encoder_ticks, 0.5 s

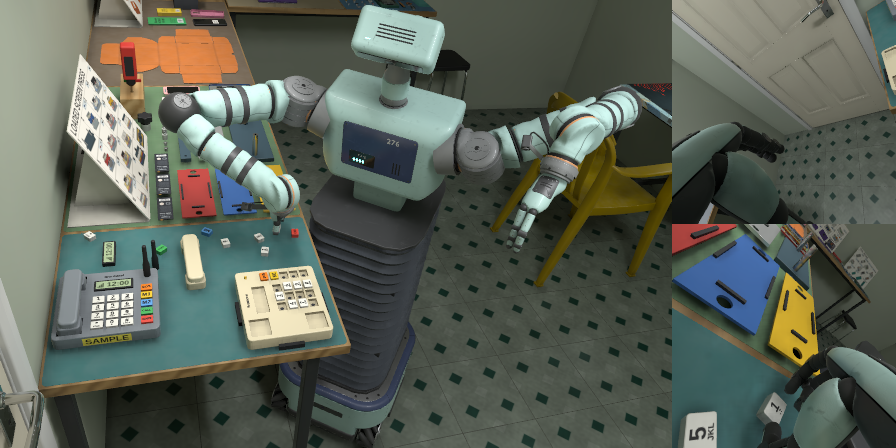R joints 92 61 -98 134 -96 95 37, 248 -192 11, -1 0 -100, -95 -30 0, 20, tips 14 17 90, 14 62 91, 6 36 62. L joints 62 134 -31 123 144 -68 32, 378 360 313, 0 0 -100, -98 19 0, 81, tips 13 10 103, 18 -89 104, 3 -90 105. Torso joints 207. Base. Camera 1299 288 933, -76 -23 -61, -38 92 11
3096,2745,931,3574,954,3132,2469,20,14,17,90,14,62,91,6,36,62,2751,3571,1694,3444,3685,1270,2406,81,13,10,103,18,-89,104,3,-90,105,207,0,0,2048

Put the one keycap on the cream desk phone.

3084,2739,923,3568,939,3122,2472,14,14,22,90,14,57,91,6,36,62,2751,3571,1694,3444,3685,1270,2406,81,13,10,103,18,-89,104,3,-90,105,207,0,0,2048
